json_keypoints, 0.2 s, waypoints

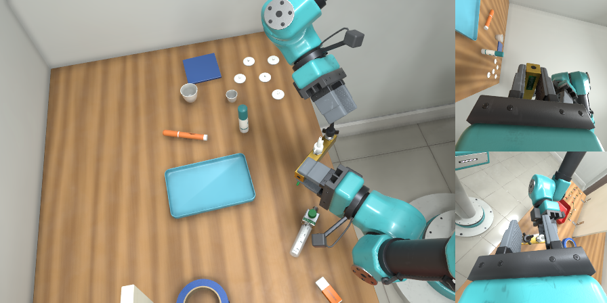R 589 -4 1022, -47 77 -44, 55 64 53, 39. L 652 73 932, 77 -64 1, -1 0 100, 22. Camera 755 466 1672, 6 -52 -85, -100 1 -8
{"right": {"points": [645.5, -95.9, 1074.5, 572.9, -23.1, 1005.9, 605.7, 15.0, 1037.2]}, "left": {"points": [560.2, 149.6, 931.2, 652.1, 72.6, 952.7, 652.3, 72.6, 910.9]}}

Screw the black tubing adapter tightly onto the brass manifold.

{"right": {"points": [647.4, -58.2, 1105.6, 582.7, -27.0, 1005.0, 596.6, 25.2, 1029.8]}, "left": {"points": [560.1, 149.6, 931.7, 652.0, 72.7, 942.8, 652.1, 72.6, 922.1]}}
